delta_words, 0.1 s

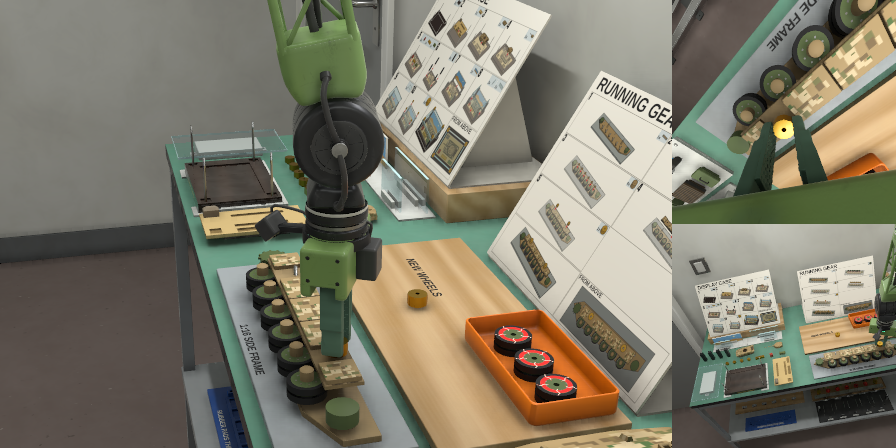R 2 522 897, 0 100 0, 25 0 97, 22. Base. Camera 580, 0 39 92, 100 0 0

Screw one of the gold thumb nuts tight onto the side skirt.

R right 0 cw 20 close 22 B500500500
